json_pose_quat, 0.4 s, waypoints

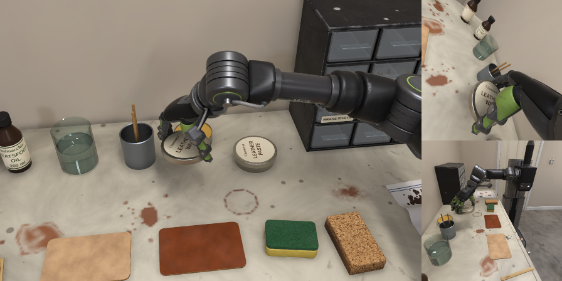R 453 -521 111, -10 -6 -99, 69 -73 -2, 83, tips 18 -7 112, 26 101 109, 7 100 111, -12 117 100, -33 111 80. Camera 475 115 654, -9 -76 -65, -99 12 0
{"arm": {"position": [0.453, -0.521, 0.111], "rotation": [0.010, 0.927, 0.371, -0.059], "gripper": 0.083, "thumb": [0.018, -0.007, 0.112], "index": [0.026, 0.101, 0.109], "middle": [0.007, 0.100, 0.111], "ring": [-0.012, 0.117, 0.100], "little": [-0.033, 0.111, 0.080]}}

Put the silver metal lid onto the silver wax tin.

{"arm": {"position": [0.409, -0.595, 0.096], "rotation": [-0.026, 0.988, 0.148, -0.045], "gripper": 0.076, "thumb": [0.018, -0.003, 0.113], "index": [0.026, 0.100, 0.110], "middle": [0.007, 0.098, 0.112], "little": [-0.033, 0.110, 0.081]}}
